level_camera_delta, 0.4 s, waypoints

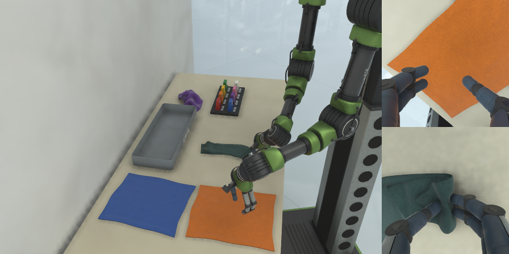R 265 1059 1298, -11 98 18, 50 21 -84, 14, tips 0 -15 145, 12 16 146, -12 17 146. L 144 963 936, 0 100 0, -51 0 86, 52, tips 0 35 145, 12 -34 147, -12 -34 147. Base. Camera 1080, -2 55 83, 100 4 0

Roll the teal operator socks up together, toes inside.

R498500503500500500486t500509500i500491500m500493500 L500500500500500500499t500501500i500499500m500501500 B500500500
